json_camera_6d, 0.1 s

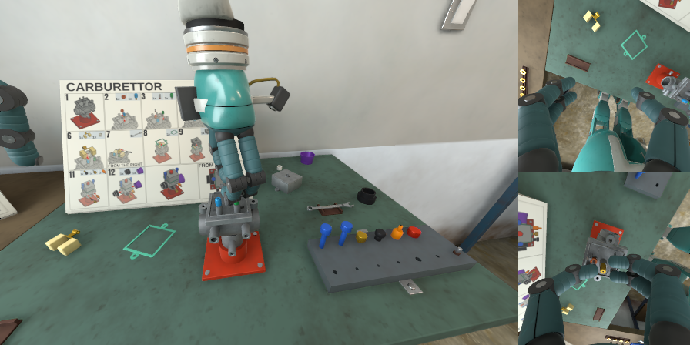R -39 23 248, 0 87 49, 48 42 -77, 13, tips 0 -16 129, 12 14 130, -12 15 131. L -272 -9 146, 0 87 48, 88 -23 42, 80, tips 0 49 146, 12 -48 146, -12 -48 146. Base. Head -9 29. Camera 281, 0 -88 -48
{"right": {"position": [-0.039, 0.023, 0.248], "rotation": [0.878, -0.236, 0.417, 0.479, 0.425, -0.768], "gripper": 0.013, "thumb": [0.000, -0.016, 0.129], "index": [0.012, 0.014, 0.130], "middle": [-0.012, 0.015, 0.131]}, "left": {"position": [-0.272, -0.009, 0.146], "rotation": [-0.480, -0.425, 0.768, 0.877, -0.234, 0.419], "gripper": 0.080, "thumb": [0.000, 0.049, 0.146], "index": [0.012, -0.048, 0.146], "middle": [-0.012, -0.048, 0.146]}, "base": [0.000, 0.000, 0.000], "head": [-0.150, 0.500]}

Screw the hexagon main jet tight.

{"right": {"position": [-0.041, 0.022, 0.250], "rotation": [0.552, -0.408, 0.727, 0.834, 0.266, -0.484], "gripper": 0.013, "thumb": [0.000, -0.015, 0.129], "index": [0.012, 0.014, 0.130], "middle": [-0.012, 0.015, 0.131]}, "left": {"position": [-0.272, -0.009, 0.146], "rotation": [-0.480, -0.425, 0.768, 0.878, -0.234, 0.419], "gripper": 0.081, "thumb": [0.000, 0.049, 0.146], "index": [0.012, -0.048, 0.146], "middle": [-0.012, -0.048, 0.146]}, "base": [0.000, 0.000, 0.000], "head": [-0.147, 0.499]}
